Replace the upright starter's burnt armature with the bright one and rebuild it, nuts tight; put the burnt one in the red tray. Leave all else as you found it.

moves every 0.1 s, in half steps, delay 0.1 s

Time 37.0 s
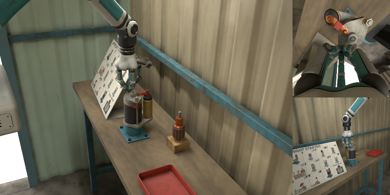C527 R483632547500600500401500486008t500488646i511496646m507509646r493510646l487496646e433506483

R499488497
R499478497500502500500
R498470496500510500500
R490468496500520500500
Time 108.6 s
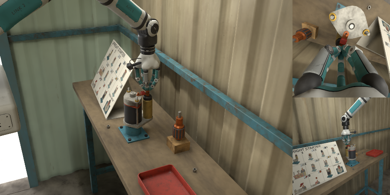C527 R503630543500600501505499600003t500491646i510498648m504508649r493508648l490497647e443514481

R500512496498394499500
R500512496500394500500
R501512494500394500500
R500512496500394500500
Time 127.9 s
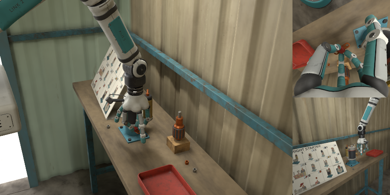C527 R491659504499600499580501560016t500485646i590471645m509513646r491513647l410471645e447508470

R499590494
R499568497501500498500i499501500m498493497r502490495l499500499
R498548499r503491495
R497526498t500505497i500501500m499497498r501495498
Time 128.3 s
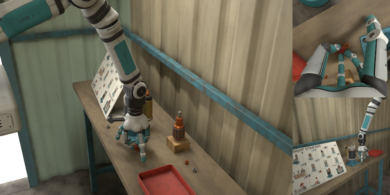C527 R491678503499600499580501560016t500485646i589471645m510513646r490513647l410471645e454523475

R499510497t500499500i501499500m499500500r501501500l500500501
Rm500501500r500501500
Rt500499500r500502500l501500501
Rm501501500
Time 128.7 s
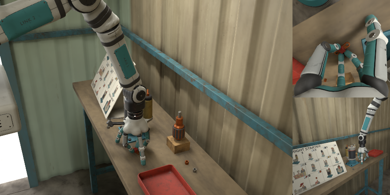C527 R491680503500600499580500560018t500483647i590470645m510514646r490514647l409470645e454526475

Rt500498500m501501500r499502500
Rt500494500i503499498m503504500r497505500l497499498
Ri512496493m504504500r496505500l487496492
Ri516495490m503503500l485495490
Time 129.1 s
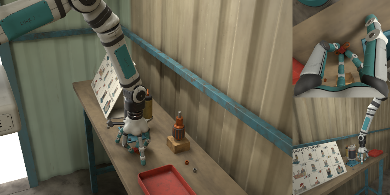C527 R491680503500600499580500560025t500479647i591470644m512517646r488517646l409470645e454526475

Rt500499500i515495489m501500500r499500500
R499484497t500497500i511497492m502502500r498502500l489497492
R499462497500502500500t500495500i508498493m503504500r497503500l491497492
R498434499500510500500t500496500l493498494
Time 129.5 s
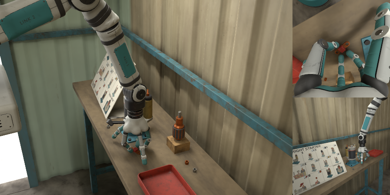C527 R491678503500600499580500560032t500476647i609464633m514519646r486519646l393465634e454525475

R498412499500520500500i502499498l497499497
R499396502500528500500i504499496
R499386502500534500500i504499496r500501500
R500382504500540500500i503499497l496499496
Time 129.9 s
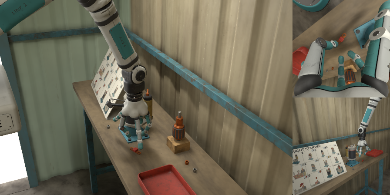C527 R491658504500600500589500546039t500473647i611464631m517522646r484522647l390464632e449511471

R499380506500542500500i502499498
R498380511500544500500
R499380513501548503500i503499497l497499497
R498382515501550503500
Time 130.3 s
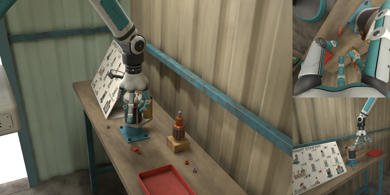C527 R491632506501600500599499515039t500473647i611464631m517522646r484522647l390464632e438495465

R497382520500550500500
R496382526500550500500l496499496
R495384530499552502500
R496390540499552502500
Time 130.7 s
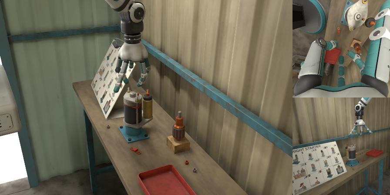C527 R490606512501600500597499476039t500473647i611464631m517522646r484522647l389464631e428484458

R495398551500550500500
R494426555500544500500
R493460557500534500500
R494510555502532501500
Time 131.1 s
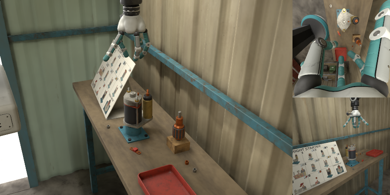C527 R489587523500600499583499444039t500473647i611464631m517522646r484522647l389464631e423481458

R493558550502536501500
R495592539500540500500
R496608526500540500500
R496614514503538499500
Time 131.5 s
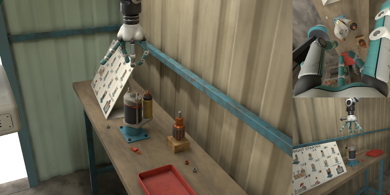C527 R488602534500600499564499423039t500473647i611464631m517522646r484522647l389464631e427488467

R497614505503536499500
R497600501501530498500
R498580499501520498500
R498560499503512499500
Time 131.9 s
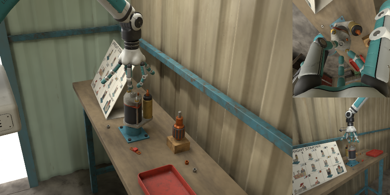C527 R488625536500600499542499409039t500473647i611464631m517522646r484522647l389464631e433499475

R498544496i502500498l498499498
R499526494t500504500m498498500r502497500
R500510496t500505500m497497500r503496500
R499500497t500505500i502499498m497497500r503496500
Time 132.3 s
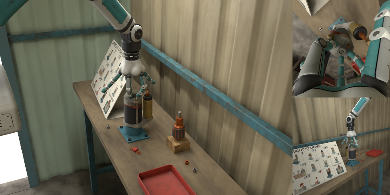C527 R488634536500600500539500408036t500475647i611465631m516522646r485521647l388464630e436504478

Rt500505500m497496500r503496500
Rt500505500m497496500r503496500
R499498497t500505500m497496500r503496500
Rt500505500m497496500r503496500
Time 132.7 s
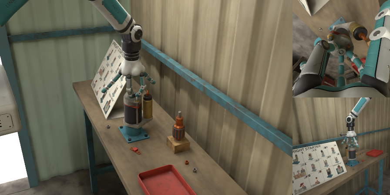C527 R488634536500600500539500408025t500481647i611464631m512517647r488517647l388464630e436504478

Rt500500499m497496500r500499500
Rt500506497m497496498r503495497l500500499
Rt500513492i498500501m494491494r507490493l503501502
Rt500518490i495502504m492489491r510488491l506502505
R499486497t500514492i493502506m493491493r508490493l506502505
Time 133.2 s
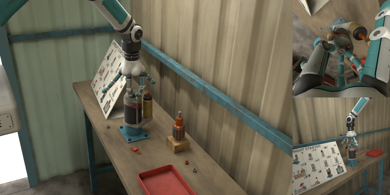C527 R488634536500600500539500408021t500482647i611464631m511515647r488515647l390465632e436504478

R499470497i495502504m493491494l504501503
R499458497t500514492i497501502l503501502
R498456496i497501502
R499454494t500516491i496501502m491489493r509488493
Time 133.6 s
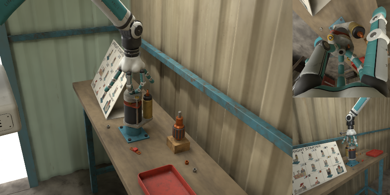C527 R488629536500600500539500408021t500483646i602467639m511515646r489515646l400468640e435501477

R501454494500498500500t500518490i496501503m490488492r510487492l498499499
R510460476500494500500t500519489i495501503m490487491r510486491
R525470445500488500500t500518489i496501502r511486490
R540488417500482500500i499500500
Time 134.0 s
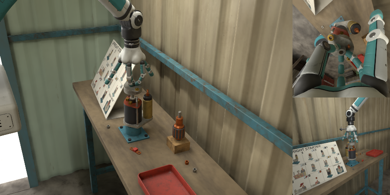C527 R488620534500600500541500409021t500483646i598468641m511516646r489515647l402468641e433496473

R548510400500476500500i499501500
R548532396497472501500i497501501
R548548400498468499500
R543562407500468500500i495502502l501500500
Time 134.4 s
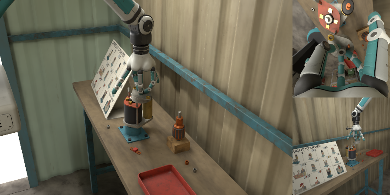C527 R498622514500600500556500417020t500483646i594469643m511515646r489515647l400467640e438494465

R540572412500468500500
R537582422500466500500l502501501
R530592432498466499500m489487491l504502502
R525602445499470497500t500517490l505502503
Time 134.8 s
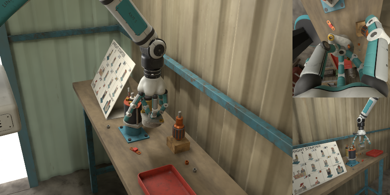C527 R508638495499600500575501434020t500483646i590471644m511515646r489515647l402468641e448501460

R519608458501472498500
R511602471500476500500l505501502
R505590484501482498500
R501568494501488498500
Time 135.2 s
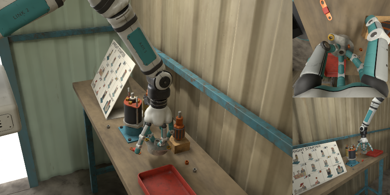C527 R512662486499600499588501452020t500483646i589471645m511516646r489515647l407470644e459516460

R499546497m490487491l502501501
R499526497t500508496m495494496r505493496l500500501
R499510497t500499500m500500501r500500501l499500500
Rm500501500r500501500
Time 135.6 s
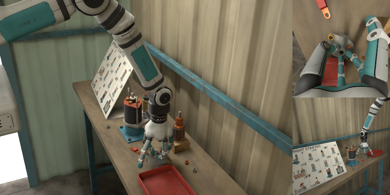C527 R513674485499600500590500457021t500483646i589471645m511516646r489515647l410471645e463525461

R497500498m500501500r500501500
Rt500500499m500501499r500501499
Rt500498499i502499499m501501499r499501499l499499499
Rt500494499i504499498m503504499r497504499l496499498
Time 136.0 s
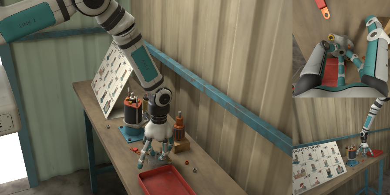C527 R513674485500600500590500457025t500481646i589471645m512517647r488517647l409470645e463525461

Rt500491501i511496494m505507500r495506500l488496492
Rt500494501i513496492m504505500r497505500l487496492
R499492497t500499501i516495490m500500501r500501501l487496491
R499474497i513496491r501499500l490497492
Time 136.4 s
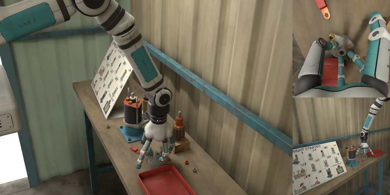C527 R512674485500600500590500457038t500473646i598468640m516523646r484522646l400467639e463525461

R498454499i508497493l492497493
R497430505i504499496l494498495
R493414512i502499498
R486402527500496500500i502499498
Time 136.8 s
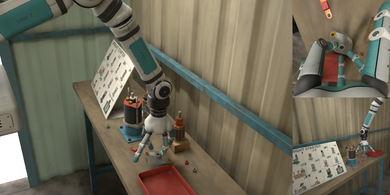C527 R512665486500600500590500457035t500475647i609465632m515521647r485521647l389464630e460518460

R476398542500490500500
R469404558500476500500i503499497
R463414571499460502500
R459426581499450502500
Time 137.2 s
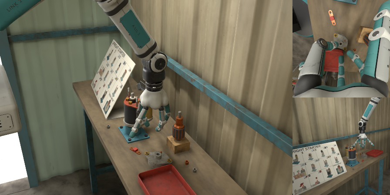C527 R508644495501600500594500465035t500475647i610464632m514521647r485521647l387463629e450503461

R456436586500446500500i503499497
R453446591500446500500
R451458594502446501500
R452472597501450503500
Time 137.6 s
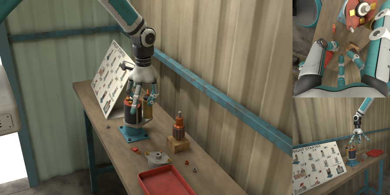C527 R498629514501600499600499504035t500475647i611464631m514521647r485521647l387463629e440497467

R454488589500456500500
R466512566500468500500
R479530538502482501500
R492536514502492501500
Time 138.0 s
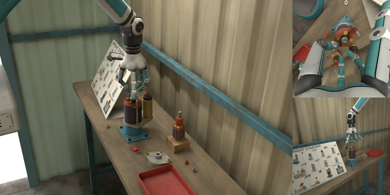C527 R489627534501600499593500536035t500475647i611464631m514521647r485521647l387463629e435500476

R497536501
R498536496
R499530497t500502500m499498500r501498500
R499516497t500505500m497495500r503496500
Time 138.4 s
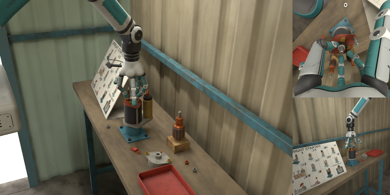C527 R488636536500600499592500540035t500475647i611464631m514521647r485521647l387463629e437505479

R499506497t500505500
Rt500505500m497496500r503496500
Rt500505500m497496500r503496500
Rt500505500m497496500r503496500
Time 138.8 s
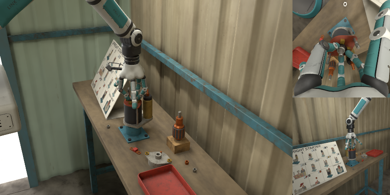C527 R488638536500600500592500540025t500480647i611464631m512516646r488517647l387463629e437506480

Rt500500499m497496500r503496500
Rt500503498m499499499r500499499
Rt500506497i500500499m498497498r502497498l502501502
Rt500508497i498501502l505502505
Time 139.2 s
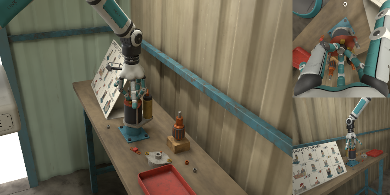C527 R488638536500600500592500540019t500481647i611464631m510514647r490514647l387463629e437506480

Ri496501503m498496498l506502505
R498498496i497501503r502497498l506502505
R498490496
R499480497i499500501m497495497r503496497l506502504
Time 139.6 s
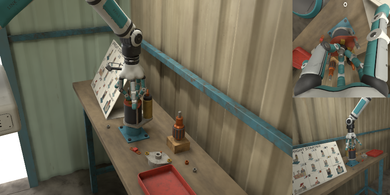C527 R488638536500600500592500540019t500483647i605466636m510514647r490515646l394466635e437506480

R500468496i498501502r503495497l506502505
R501460494t500505498i497501502m497496498r502496498l506502504
R508456491l505502503
R522456483t500506497i498501501l501500501
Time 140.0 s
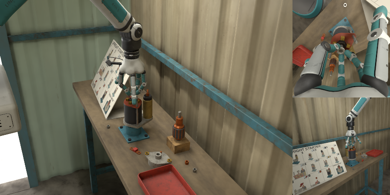C527 R488631536500600500592500540018t500483647i603467638m510513646r490515646l400468640e436503478

R554462465i496501502l503501502
R585470449i495502503m498496498
R602484441i495502503l500500499
R606498439i495502503l500500499
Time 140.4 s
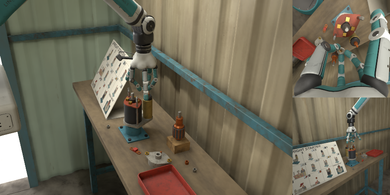C527 R502624528500600500592500540018t500483647i598468640m510514646r490515646l404469642e439501473

R604508438i496501502r502495498l501500500
R602518438i497501502l504501502
R593532445
R576542453t500506497i497501501m497495497l504501502
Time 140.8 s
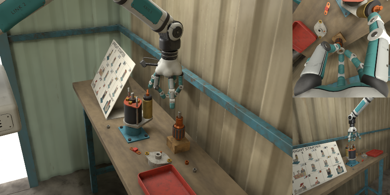C527 R525627515499600500592501540018t500483647i594470643m510513646r490515646l405469642e451510467

R544544471i498500501m497496497
R516538489t500505498
R502522497t500506497
Rt500505497m498497498
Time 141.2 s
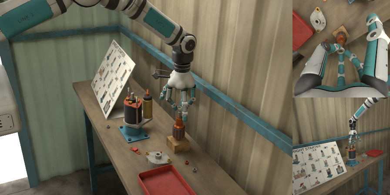C527 R534636510500600500592501540018t500483647i592470644m509513646r490514646l408470643e458520466

Ri501500499m498497499r502496498l499500500
hold
hold
hold
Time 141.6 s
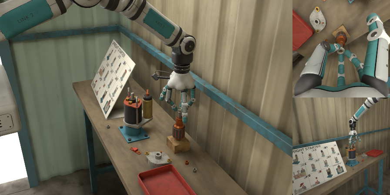C527 R534637510500600500592500540018t500483646i593470643m509514646r490514646l407470643e458521466

R501502498
R501510498
R499518497
R498522496
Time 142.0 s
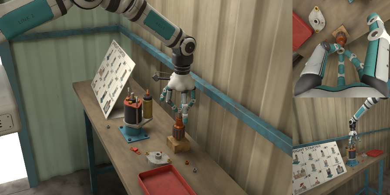C527 R534638510500600500592500540018t500483646i593470643m509513646r490514646l407470643e459522466

R498524496
R499522497
R499520497t500504498m498497498r502497498
R499514497t500501499m499499499r501499499
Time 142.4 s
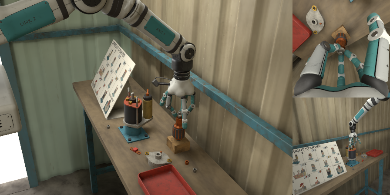C527 R534644510500600499592500540018t500483646i593470643m509514646r490514646l407470643e460525467

Rt500499500m500501500r500501500
Rm501501500r499501500
R498498496t500499500
Rm501501500r499501500
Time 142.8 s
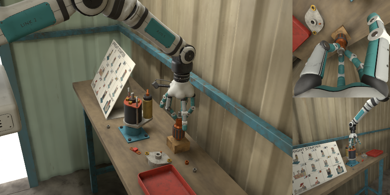C527 R534645510500600500592500540021t500481647i593470643m510515647r489516646l407470643e460527467

Rt500497500m502502500r498502500
Rt500495500i506498496m504505500r496505500l494498496
Rt500495500i511496493r497504500l487496492
Ri512496492l486496490
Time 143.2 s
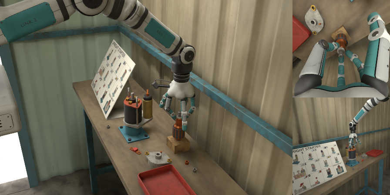C527 R534645510500600500592500540029t500477647i596469641m512517646r487519646l404469642e460526467

R499494497i510497494l488496491
R499478497i508498495m501501500l495498496
R499458497i507498495
R499444497l496499497
